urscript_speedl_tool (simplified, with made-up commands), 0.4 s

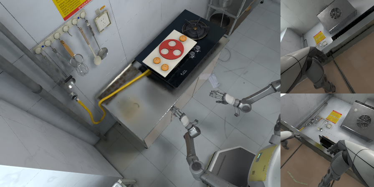R 448 1466 614, -73 58 37, -51 -82 26, 104, tips 9 -10 133, 25 112 135, 6 113 135, -11 113 131. L 123 1497 530, -72 22 66, 17 97 -15, 87, tips 10 0 134, 25 -104 135, 6 -103 135, -11 -105 131. Base. Camera 1953, -10 90 42, 99 11 0

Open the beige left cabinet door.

right: speedl(in_tool([0.000, 0.000, 0.000, 0.00, 0.00, 0.00]), a=5)
right: rq_move(0)
right: set_thumb([0.000, 0.000, 0.000])
right: set_index([0.000, 0.000, 0.000])
right: set_middle([0.000, 0.000, 0.000])
right: set_ring([0.000, 0.000, 0.000])
left: speedl(in_tool([-0.001, -0.016, 0.076, 0.00, 0.00, 0.00]), a=5)
left: rq_move(39)
left: set_thumb([-0.001, 0.005, -0.002])
left: set_index([0.000, 0.000, 0.000])
left: set_middle([0.000, 0.000, 0.000])
left: set_ring([0.000, 0.000, 0.000])
set_base([0.000, 0.000, 0.000])
